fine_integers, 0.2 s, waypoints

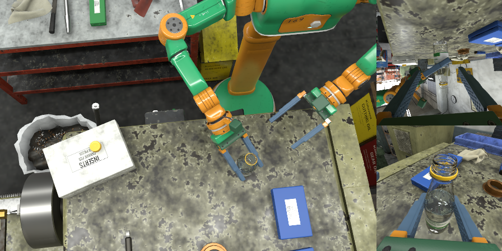R 528 -210 82, 76 46 -46, 51 -86 -1, 52. L 442 -109 116, 47 -80 -38, 86 50 0, 80. Camera 670 -399 1063, -28 3 -96, 10 99 1
52835,-21006,8219,-23786,-6367,-14443,5177,44178,-10882,11628,10049,17537,-6792,7961

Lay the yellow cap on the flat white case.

55232,-23456,8430,-23802,-6348,-14512,4756,44169,-10880,11618,10052,17536,-6796,7961
